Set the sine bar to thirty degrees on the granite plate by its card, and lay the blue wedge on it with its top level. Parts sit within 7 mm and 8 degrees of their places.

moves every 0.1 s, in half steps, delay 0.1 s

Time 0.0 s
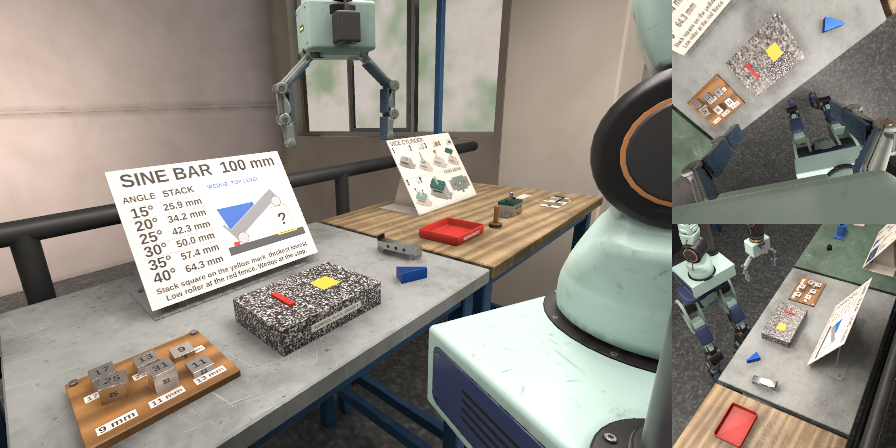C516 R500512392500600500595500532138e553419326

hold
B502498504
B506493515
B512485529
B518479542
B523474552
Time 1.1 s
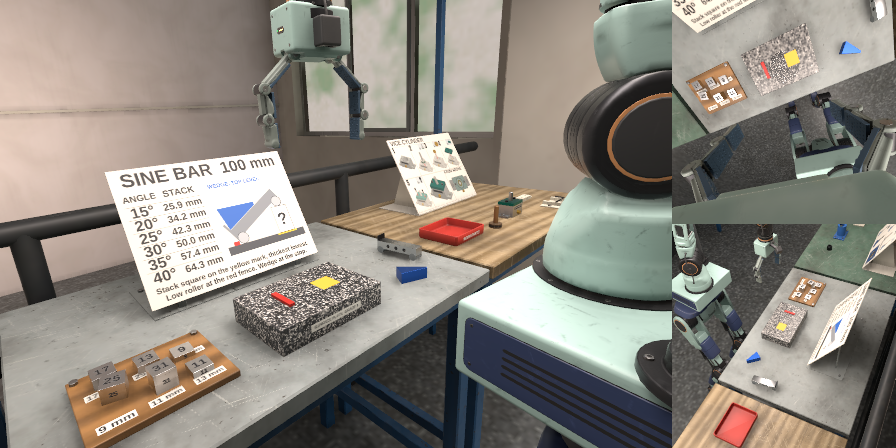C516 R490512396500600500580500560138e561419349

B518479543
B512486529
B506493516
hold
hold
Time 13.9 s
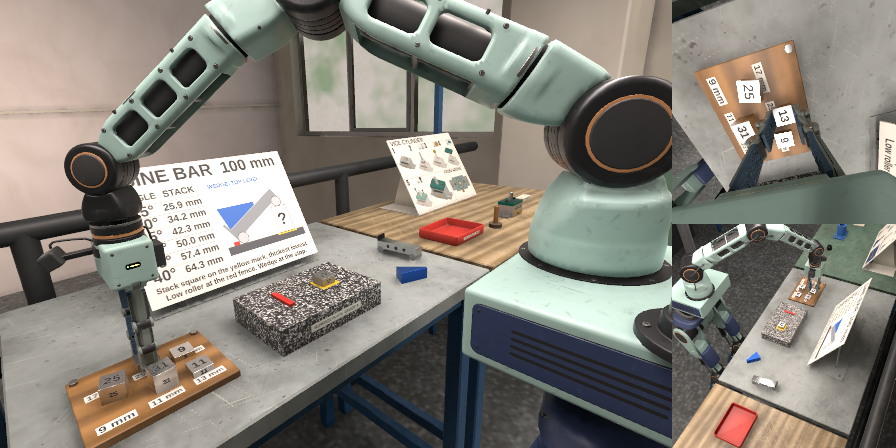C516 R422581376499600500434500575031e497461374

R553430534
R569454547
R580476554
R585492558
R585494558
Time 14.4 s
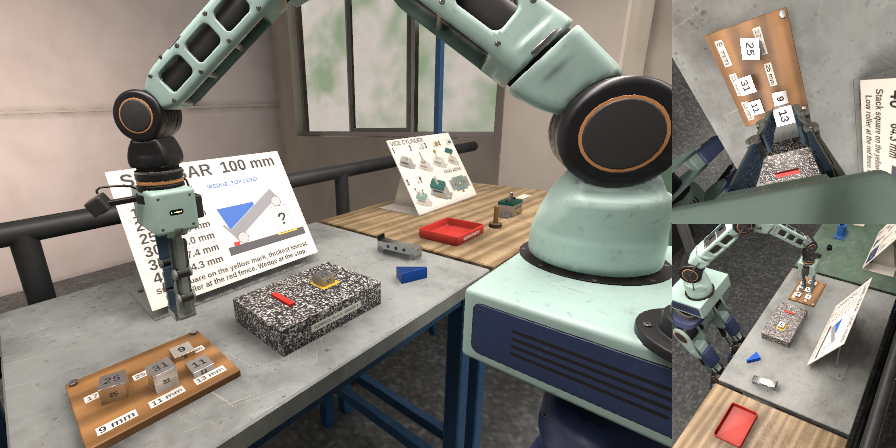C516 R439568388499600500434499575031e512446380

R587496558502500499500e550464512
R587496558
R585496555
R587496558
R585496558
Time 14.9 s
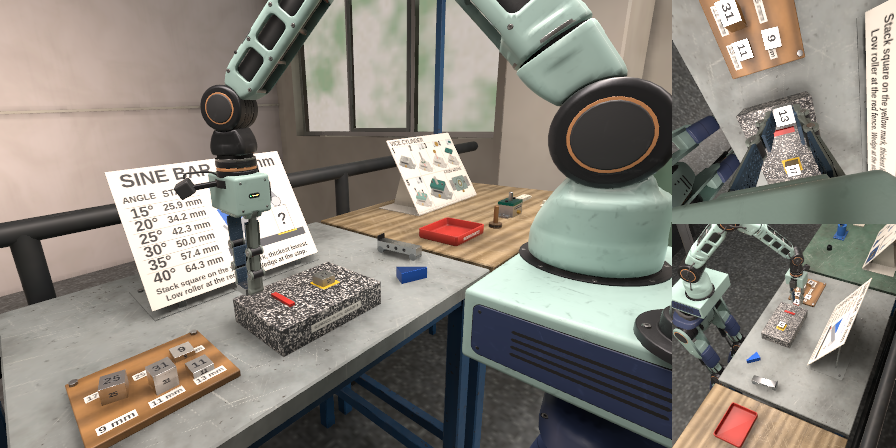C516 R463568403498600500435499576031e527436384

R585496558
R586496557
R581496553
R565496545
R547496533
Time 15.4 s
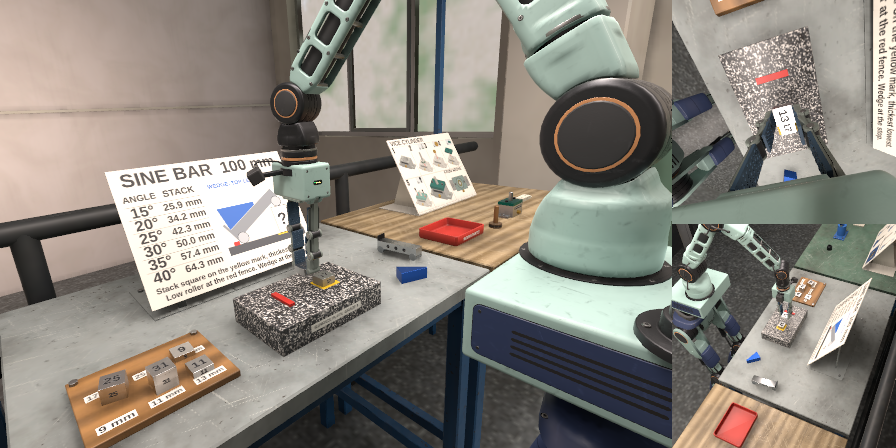C516 R488566419498600500435499576031e539432388

R524498517
R508500504
hold
hold
R496514501499498498500
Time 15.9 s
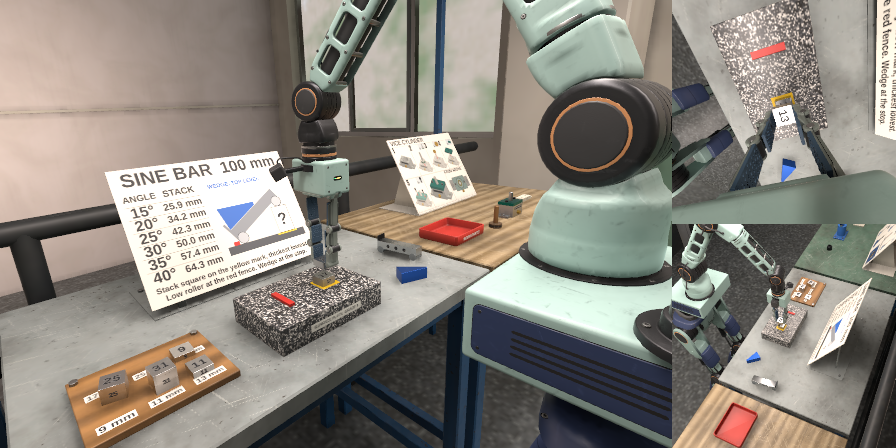C516 R491566421499600500435499576031e541431388

R494528502
R496528501
R499516498
R502508499
hold
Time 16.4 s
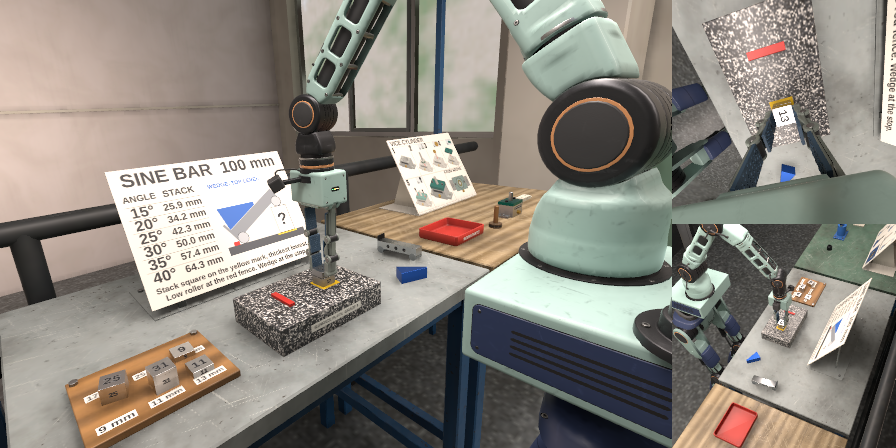C516 R490572421500600500434500575031e538434391

hold
R500502500500500500517
hold
hold
hold
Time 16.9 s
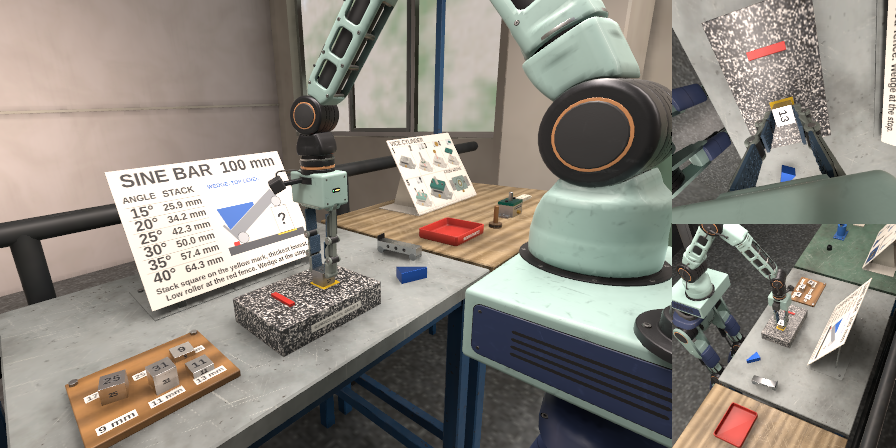C516 R490572421500600500434500575044e538434392

hold
hold
R498484497500500500496
R490456490
R471452469
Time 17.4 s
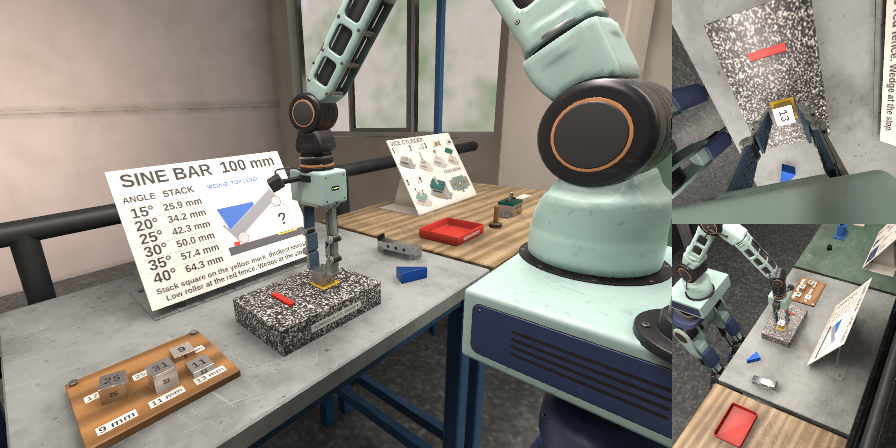C516 R489567421500600500434500575044e539432389

R446480440499502498500
R428506426
R424514419500502500500
R428514421
R428514421500502500500
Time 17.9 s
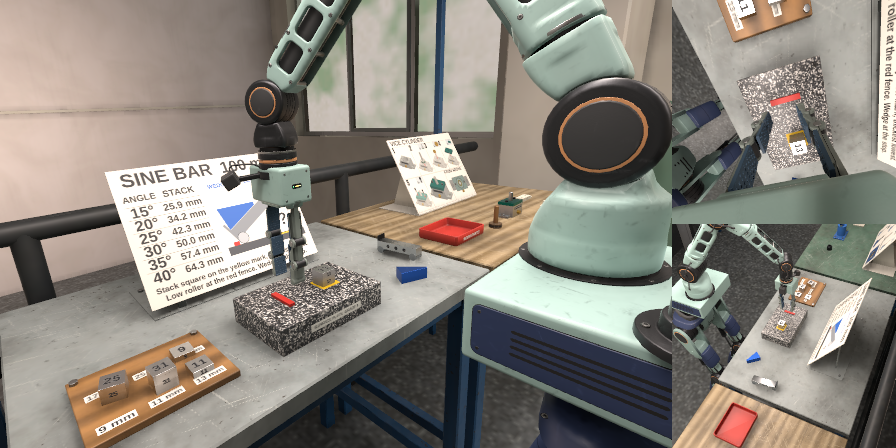C516 R471567401500600500435500576044e529434383

R426514422
R427514420
R427514420
R427514420500502503500
R432512428
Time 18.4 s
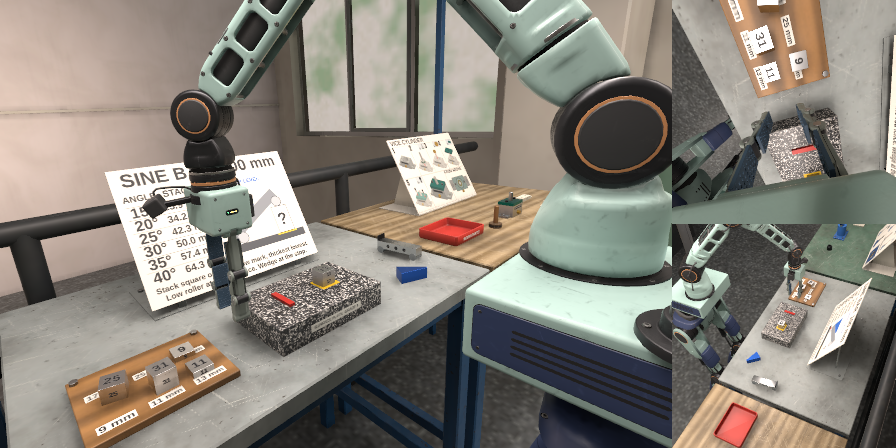C516 R450571380501600500436501577044e515442375

R450508447
R469506466
R488502486
R498500497
R500500500500502500500
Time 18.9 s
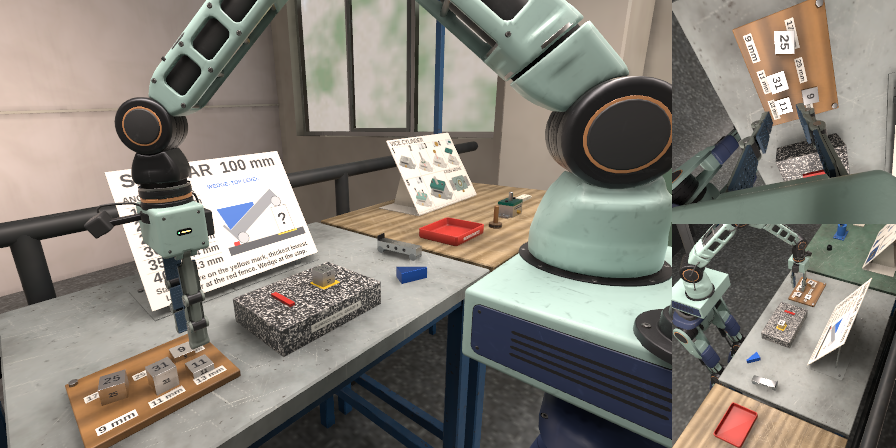C516 R443572372500600500436500577044e509445372

R500500500
R500500500500500500500
R501512502498498501500
R501534502498496501500
R504548502500496500500
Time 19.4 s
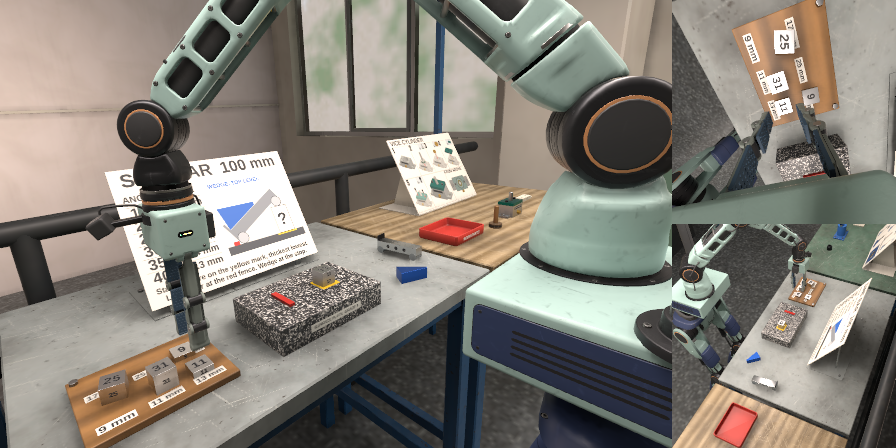C516 R443576372500600500436500577044e508447372

R503544500
R502536499501498502500
R500532500
R500524500
R498512501
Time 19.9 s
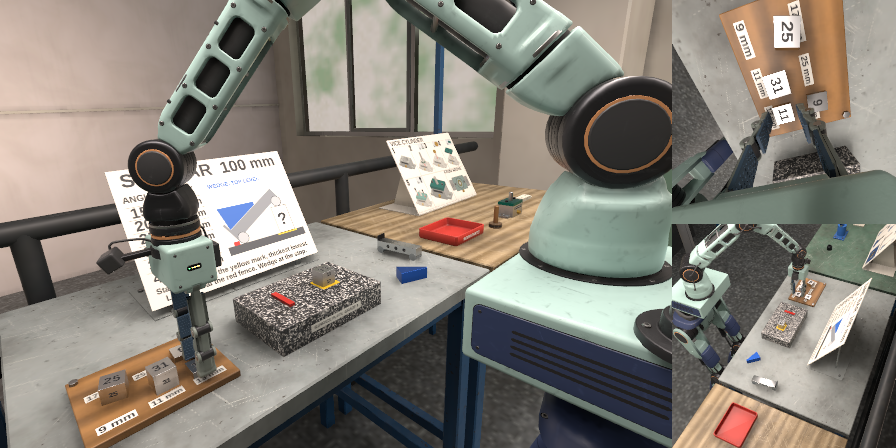C516 R443586372500600500435500576044e504451373

hold
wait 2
R502500499500500500460
R502500499500500500460
R500500500500500500460
R498500501500500500461
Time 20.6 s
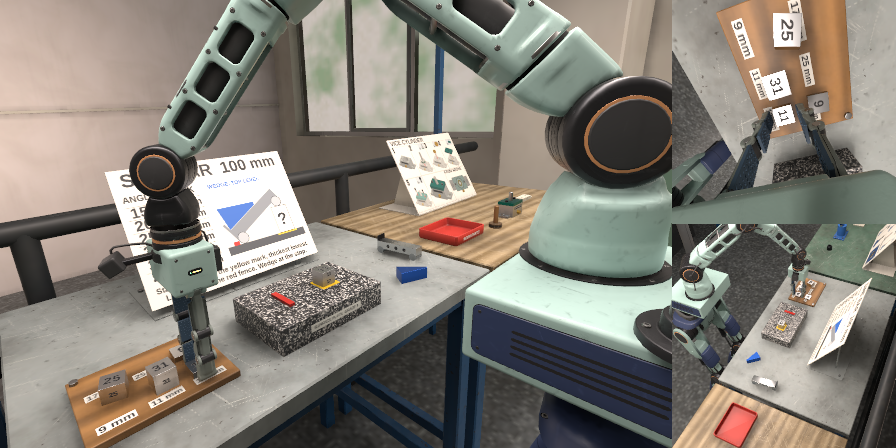C516 R443586372500600500435500576033e504452373

hold
R500500500
R503484500
R504456502
R514438517
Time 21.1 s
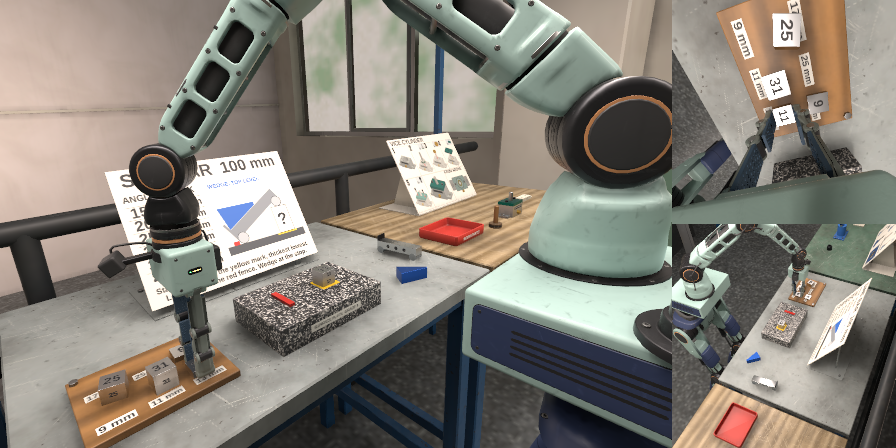C516 R443584372500600500435500576031e506449373

R536442538
R553458558
R563472568499500498500
R565482569
R564484570
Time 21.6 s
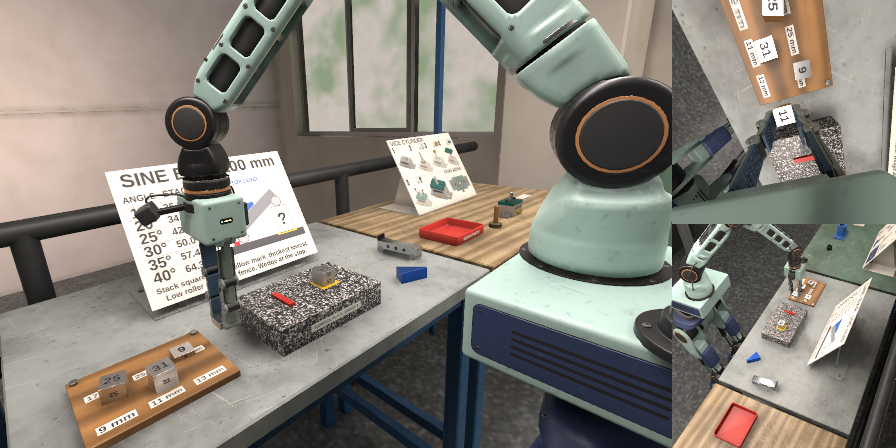C516 R456571385499600500435500576031e520439379

R566484573
R568484572
R567484571
R568482572
R567484571
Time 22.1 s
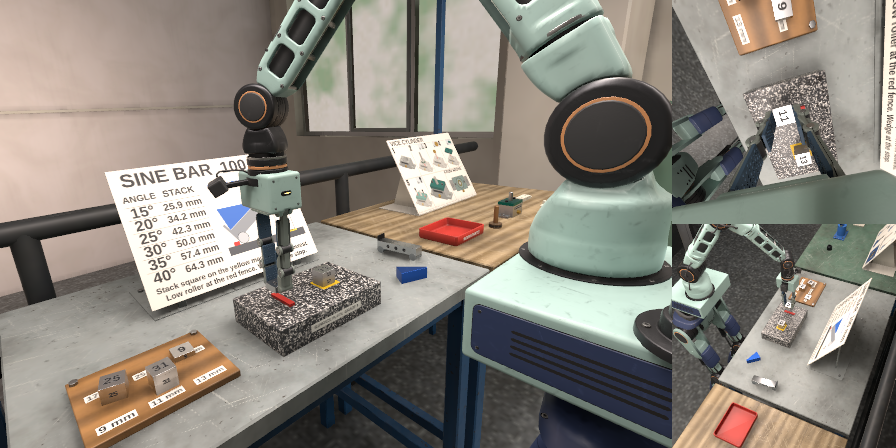C516 R474567405499600500435500576031e534433385

R565484572
R558486562
R546488548
R528492529
R511496512
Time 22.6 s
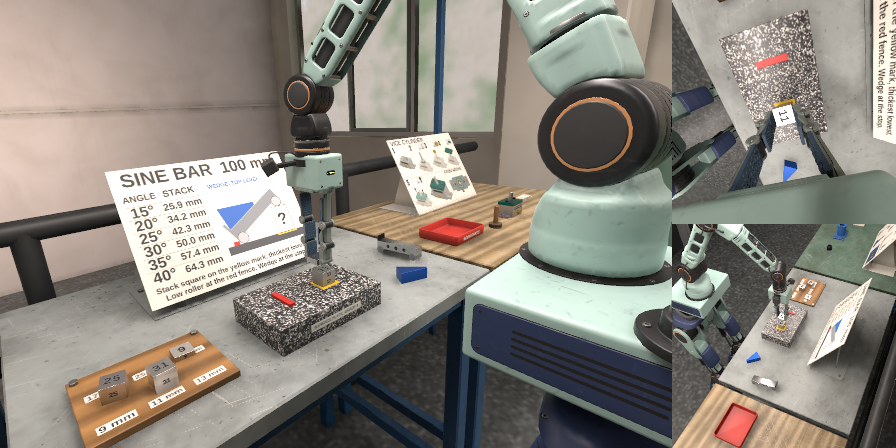C516 R490563421499600499435500576031e543430388

R501500502
hold
hold
R498514501500498500500
R497530500
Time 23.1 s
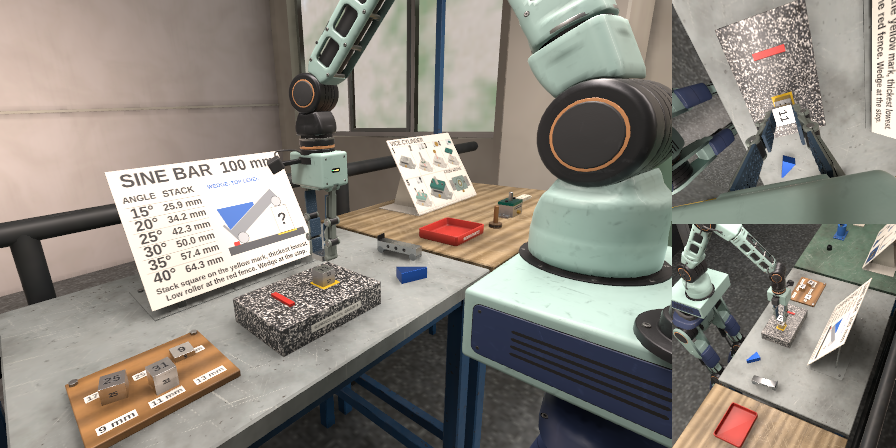C516 R490563422500600500434500576031e542431389

R498528501
R500518500
R500508500
hold
R500500500
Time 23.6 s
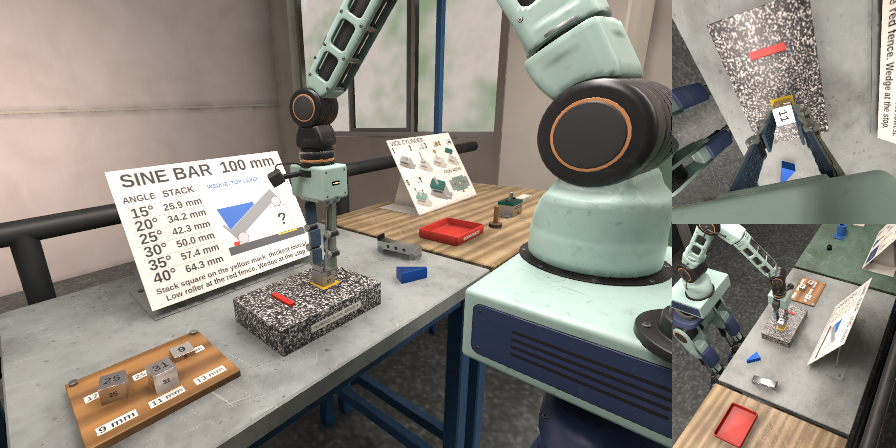C516 R490569422500600500434500575031e540433391

hold
R500500500502500499517
hold
hold
hold
R500496500
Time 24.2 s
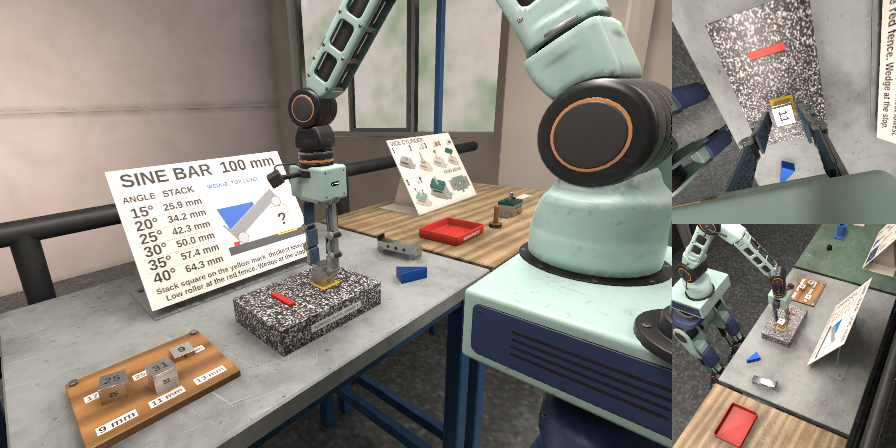C516 R490569422500600500434500575048e539433391

R495474496
R485456489
R459468470500502500500
R432494452
R419512444500502500500e448516488
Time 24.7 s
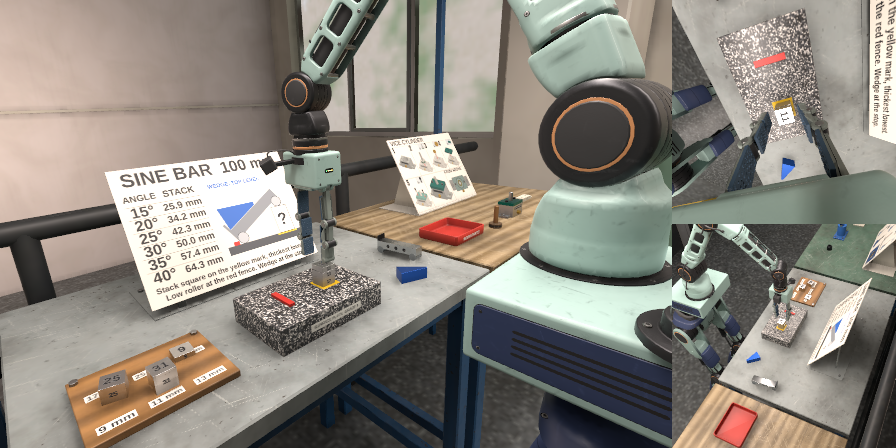C516 R484562417500600500435500576048e538432387

R419516444e445520487
R422516445498502501500e446524489
R422516445498504501500e448526488
R420516446
R421516443501502502500
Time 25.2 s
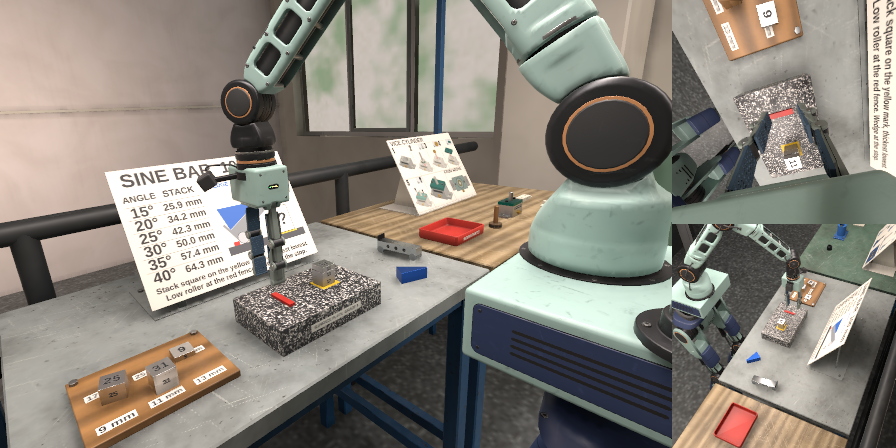C516 R462567402501600500437501577048e522439383

R422516445
R422516445500502500500
R424516448
R426514450500502503500
R441512458500502503500
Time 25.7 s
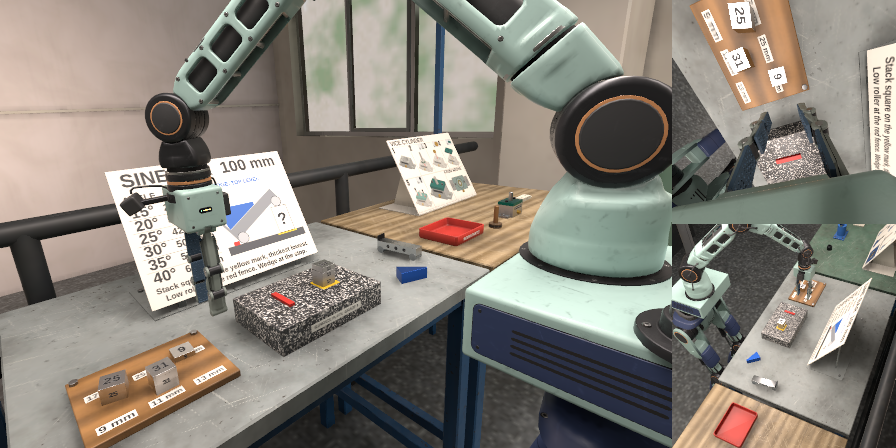C516 R440571387501600500438501578048e507449378

R458508471
R478504486
hold
R500500500
hold
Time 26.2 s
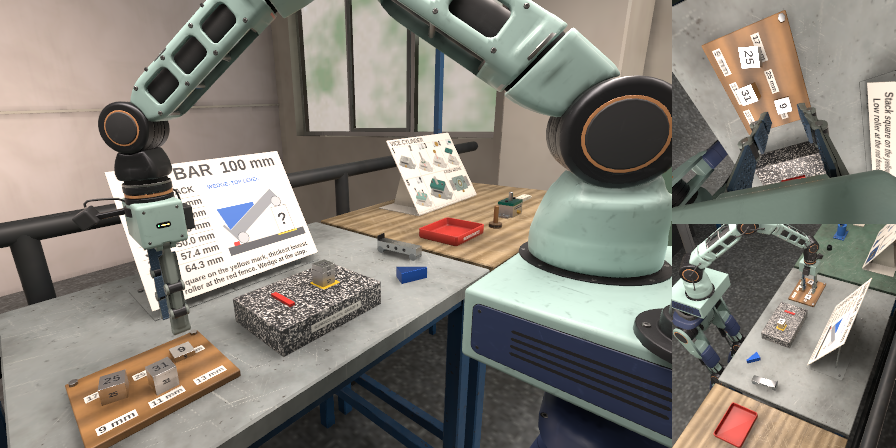C516 R432573382501600500438500579048e504452376

R500504500
R502522499
R504542499
R503546500
R502540499500500503500
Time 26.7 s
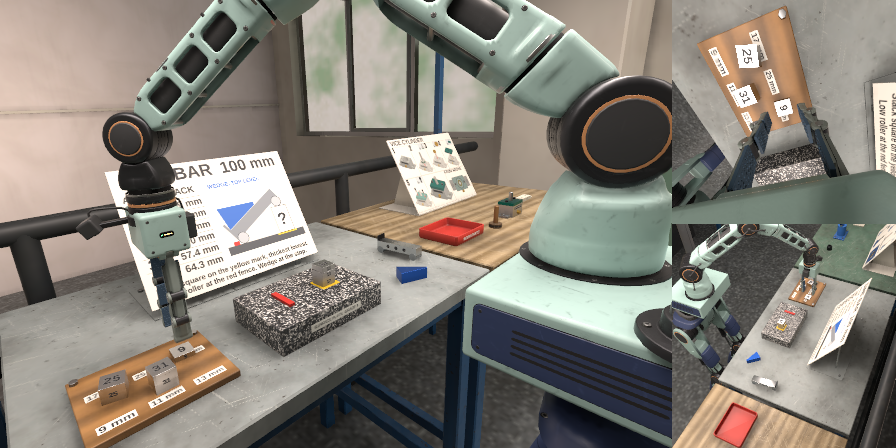C516 R433579382501600500438500579048e501456377

R500532500
R500528500
R500518500
hold
hold
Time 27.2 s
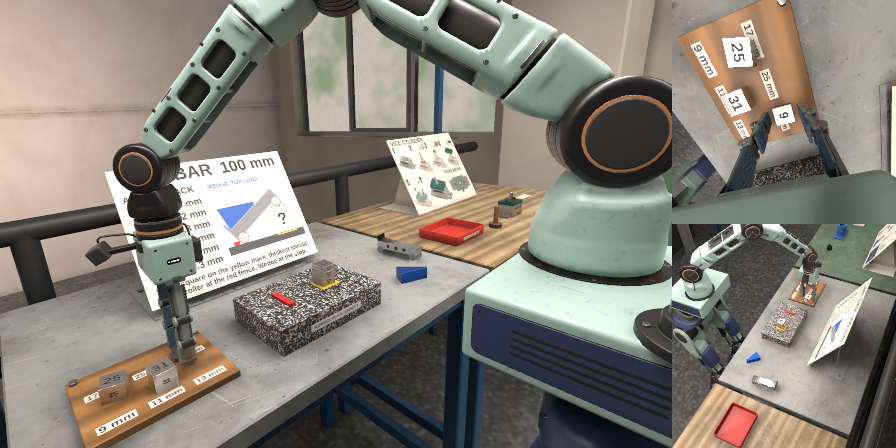C516 R433586382499600500438500579048e500458377

R500500500500500500460
R500500500500500500460
R500500500500500500460
R500500500500500500462
hold
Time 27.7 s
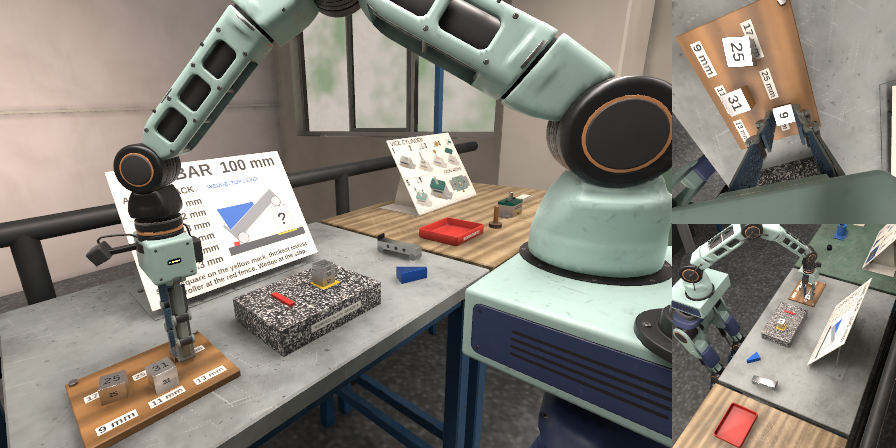C516 R433586382499600500438500579031e500458377

hold
R500496500
R505472504
R515446511
R541444527
R565456545499498498500
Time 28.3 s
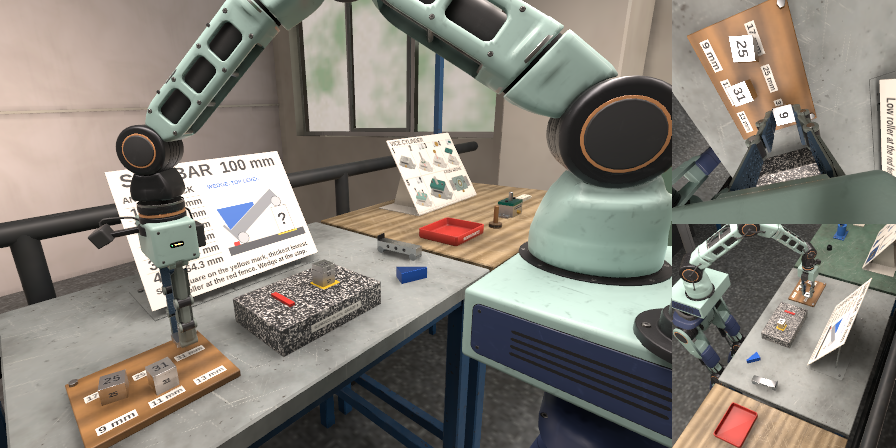C516 R437577385499600500438499579031e506451378

R577466554
R580466559499498498500
R579468557
R578468555500498497500
R578468555
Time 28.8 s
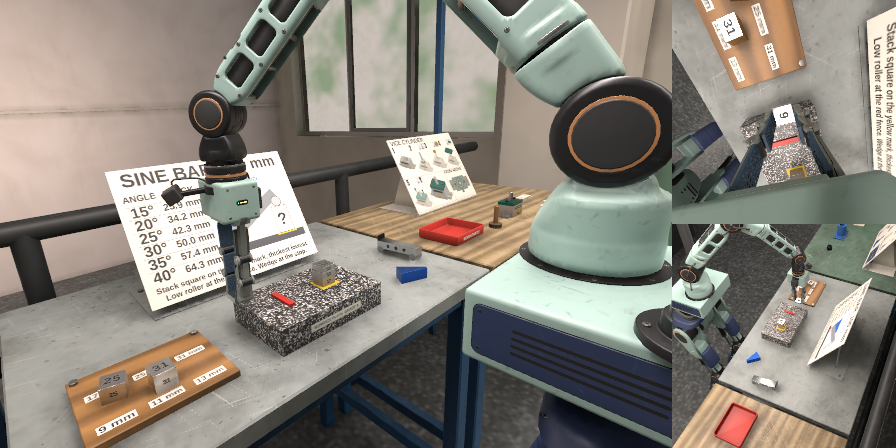C516 R459568400499600500437500577031e523439384

R578468555500498497500
R581468556
R580468554500498497500
R581468556500496500500
R576474552
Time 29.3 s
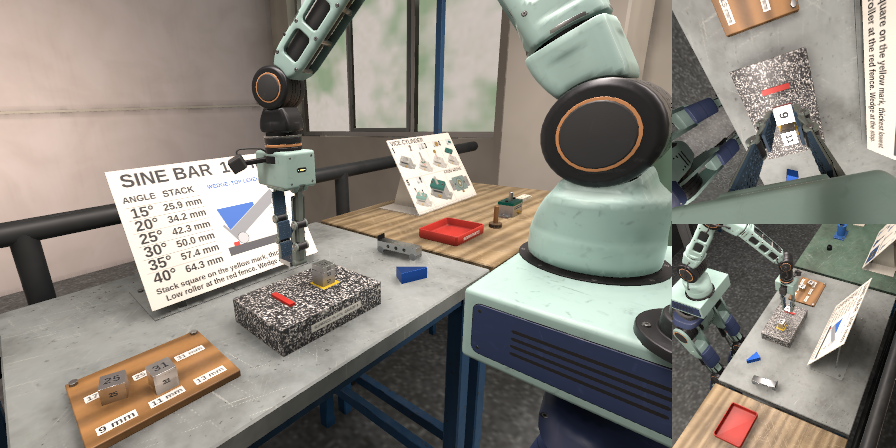C516 R481559415499600500435500576031e540430385

R558496540
R537518528500500497500
R518520515
hold
hold
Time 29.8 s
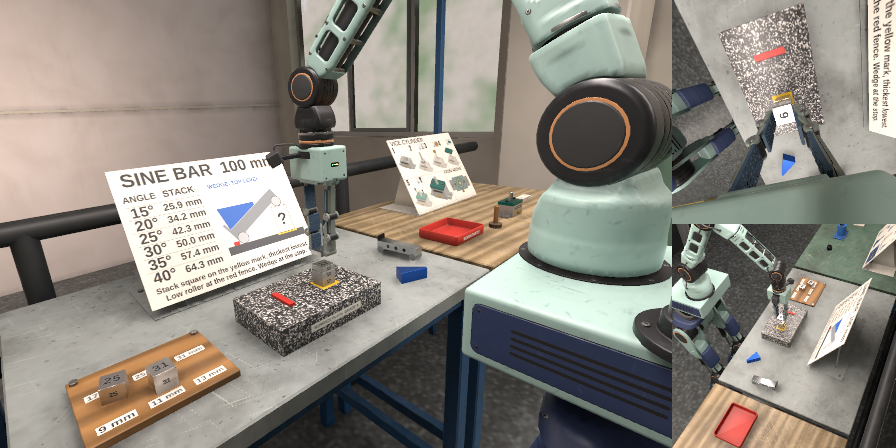C516 R490560421500600499435500576031e543429387

hold
R498516501500498500500
R498532501500496500500
R498532501
R500522500
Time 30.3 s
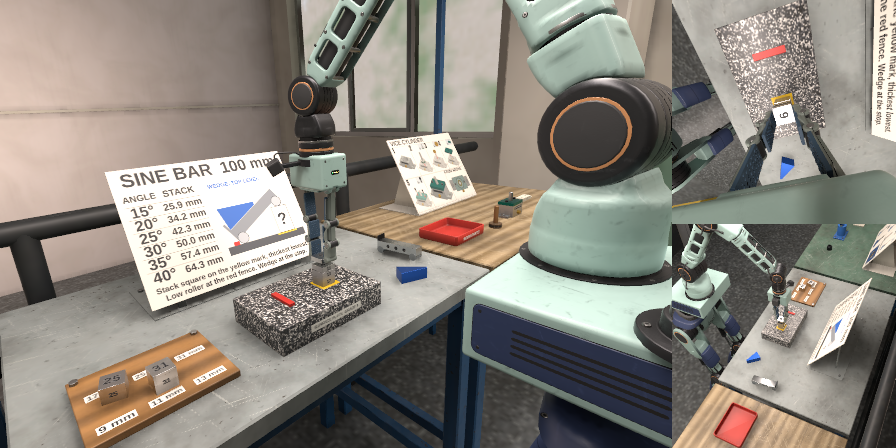C516 R490565422500600500433500574031e541431389

hold
hold
hold
R500506500499500498517
hold
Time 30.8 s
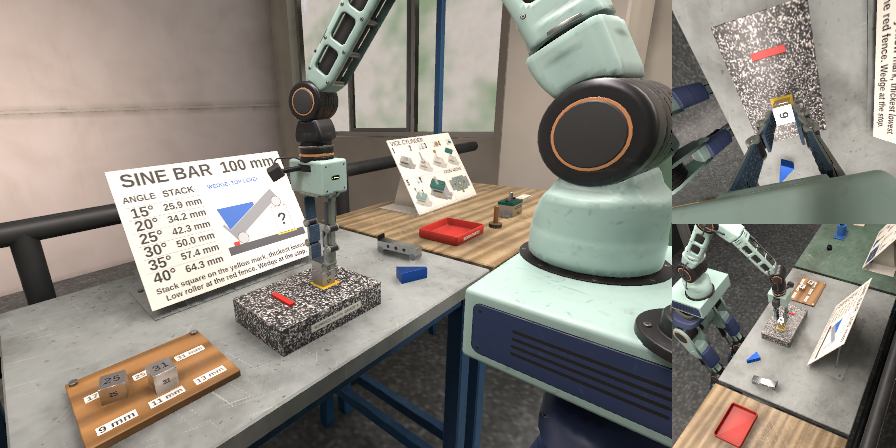C516 R490566421500600500433500574034e540432390

hold
hold
R504480502501500502500
R505450504
R519442521501512502506
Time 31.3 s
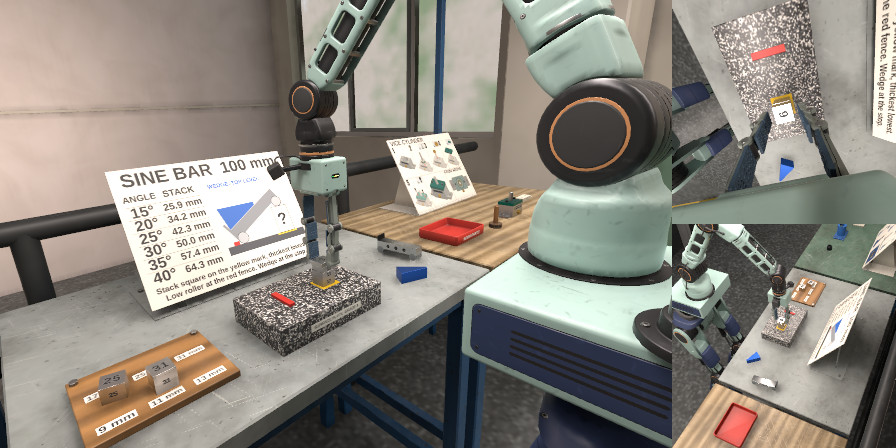C516 R490562422499600500433499575048e543430387

R539464548500532500500
R552492571499546498500
R556510580499552498500
R558520579500552500500
R559522581500550500500
